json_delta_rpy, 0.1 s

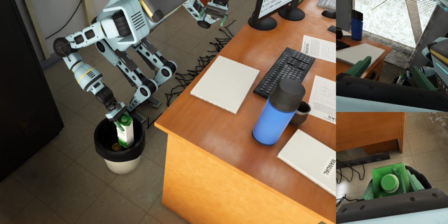R 240 -437 421, 65 2 -76, 4 -100 1, 67. L 406 93 884, 21 -98 -7, -98 -21 7, 110. Camera 883 -1100 1573, -33 57 -75, 83 55 5

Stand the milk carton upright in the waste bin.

{"right": {"position": {"x": -1.2, "y": 0.1, "z": -20.7}, "grip": 0.54}}
